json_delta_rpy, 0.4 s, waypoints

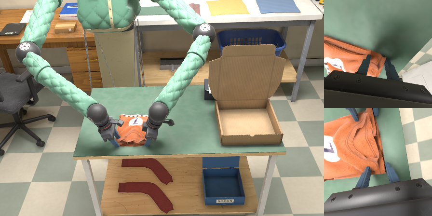R 877 117 18, -12 31 -94, 99 -1 -13, 42. L 878 262 18, -13 -31 -94, 99 -1 -14, 40. Base. Camera 2073 377 1165, -78 -2 -62, 0 100 -4

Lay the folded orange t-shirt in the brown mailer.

{"right": {"position": {"x": -3.0, "y": 0.5, "z": -1.9}, "rotation": {"roll": 0.0, "pitch": 0.2, "yaw": 0.0}}, "left": {"position": {"x": -2.3, "y": -0.6, "z": -0.9}, "rotation": {"roll": -0.2, "pitch": 0.2, "yaw": 0.0}, "grip": 0.39}, "base": {"forward": -0.1, "left": 0.0, "turn_left": 0.0}}
